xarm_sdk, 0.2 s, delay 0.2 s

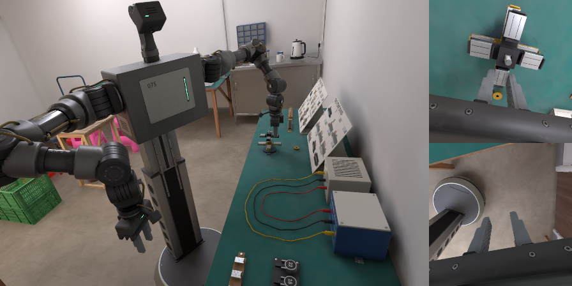R 414 -333 217, 0 0 -100, 56 -83 0, 33. L 164 605 112, 1 0 -100, -54 84 0, 21. Base. Camera 979 -441 780, -72 52 -46, 64 76 -13
right.set_servo_cartesian([414.1, -332.8, 216.8, -179.9, -0.2, 34.3])
right.set_gripper_position(255)
left.set_servo_cartesian([164.2, 605.2, 112.1, -179.9, 0.3, -147.4])
left.set_gripper_position(163)
base.move(0.0, 0.0, 0.0)

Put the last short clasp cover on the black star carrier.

right.set_servo_cartesian([414.1, -332.4, 216.8, -179.9, -0.2, 34.3])
left.set_servo_cartesian([164.3, 605.3, 111.0, -179.9, 0.3, -147.4])
left.set_gripper_position(340)
